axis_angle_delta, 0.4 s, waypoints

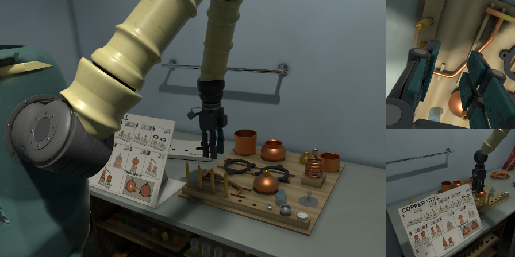R 609 -179 927, 0 1 -100, 100 9 0, 36. Camera -267 -781 1397, 74 58 -34, 60 -80 -6

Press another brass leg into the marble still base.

position: -4.6 -7.7 -1.1; rotation: -0.20 0.16 -0.97 2.1
